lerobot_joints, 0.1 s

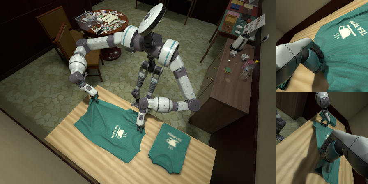R joints 80 64 -61 108 104 -69 -55, 620 -252 980, 6 -1 -100, 0 100 -1, 0, tips 12 52 150, 28 66 153, 5 74 155. L joints 53 51 -58 126 13 -94 86, 582 217 820, 2 2 -100, -90 -44 -3, 22, tips 22 -42 150, 30 -83 153, 6 -86 153. Torso joints 487. Base. Camera 985 370 2012, -51 -24 -83, -49 87 5
{"right_j1.pos": 79.9, "right_j2.pos": 63.5, "right_j3.pos": -60.6, "right_j4.pos": 108.3, "right_j5.pos": 103.6, "right_j6.pos": -68.9, "right_j7.pos": -54.6, "right_grip.pos": 0, "right_thumb_x.pos": 12.4, "right_thumb_y.pos": 52.4, "right_thumb_z.pos": 149.9, "right_index_x.pos": 28.0, "right_index_y.pos": 66.1, "right_index_z.pos": 153.4, "right_middle_x.pos": 5.2, "right_middle_y.pos": 73.6, "right_middle_z.pos": 154.8, "left_j1.pos": 52.6, "left_j2.pos": 50.7, "left_j3.pos": -57.6, "left_j4.pos": 126.4, "left_j5.pos": 13.1, "left_j6.pos": -94.1, "left_j7.pos": 85.9, "left_grip.pos": 19, "left_thumb_x.pos": 22.3, "left_thumb_y.pos": -41.7, "left_thumb_z.pos": 150.2, "left_index_x.pos": 29.6, "left_index_y.pos": -82.9, "left_index_z.pos": 153.4, "left_middle_x.pos": 6.1, "left_middle_y.pos": -86.0, "left_middle_z.pos": 153.2, "t1.pos": 486.5, "forward.pos": 0.0, "left.pos": 0.0, "turn_left.pos": 0.0}

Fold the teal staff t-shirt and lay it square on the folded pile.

{"right_j1.pos": 79.9, "right_j2.pos": 63.6, "right_j3.pos": -60.6, "right_j4.pos": 108.3, "right_j5.pos": 103.6, "right_j6.pos": -68.9, "right_j7.pos": -54.6, "right_grip.pos": 0, "right_thumb_x.pos": 25.5, "right_thumb_y.pos": 83.0, "right_thumb_z.pos": 135.5, "right_index_x.pos": 29.2, "right_index_y.pos": 45.8, "right_index_z.pos": 143.1, "right_middle_x.pos": 6.5, "right_middle_y.pos": 58.2, "right_middle_z.pos": 147.8, "left_j1.pos": 52.4, "left_j2.pos": 50.6, "left_j3.pos": -57.8, "left_j4.pos": 126.2, "left_j5.pos": 12.6, "left_j6.pos": -93.8, "left_j7.pos": 86.0, "left_grip.pos": 8, "left_thumb_x.pos": 22.8, "left_thumb_y.pos": -46.8, "left_thumb_z.pos": 149.7, "left_index_x.pos": 29.6, "left_index_y.pos": -77.2, "left_index_z.pos": 152.3, "left_middle_x.pos": 6.1, "left_middle_y.pos": -81.0, "left_middle_z.pos": 152.4, "t1.pos": 486.6, "forward.pos": 0.0, "left.pos": 0.1, "turn_left.pos": 0.0}
